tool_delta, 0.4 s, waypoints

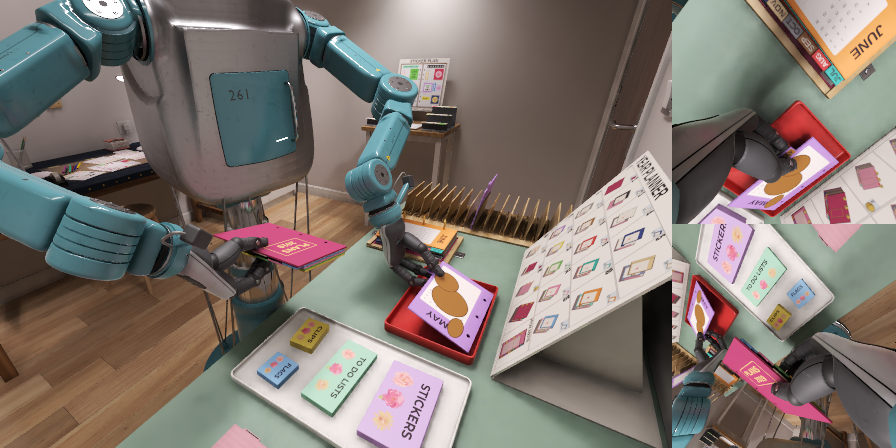R -120 257 447, 54 0 84, 0 100 0, 12, tips 15 39 124, 21 67 125, 4 67 125. L 183 375 538, 78 38 -50, 32 -93 -20, 0, tips 15 -39 123, 21 -51 125, 4 -52 124. Base. Camera 427, -1 44 90, 100 2 0

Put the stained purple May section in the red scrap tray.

R500499500500500500488t501517493i500489497m500495499 L501499499515500500500t501500500i501500500m501500500
